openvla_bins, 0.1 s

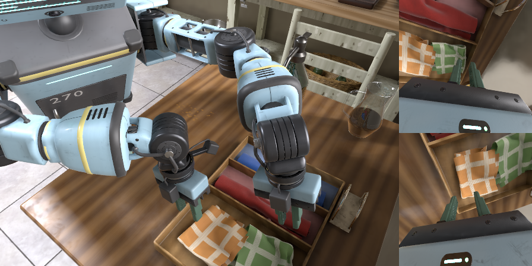R -23 170 656, 15 78 61, 75 31 -58, 39. L 181 174 597, 23 80 56, 83 14 -54, 18. Base. Camera 1446, 0 -71 -71

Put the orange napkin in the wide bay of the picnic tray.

127 124 124 129 127 129 94 128 128 128 128 128 128 42 128 128 128
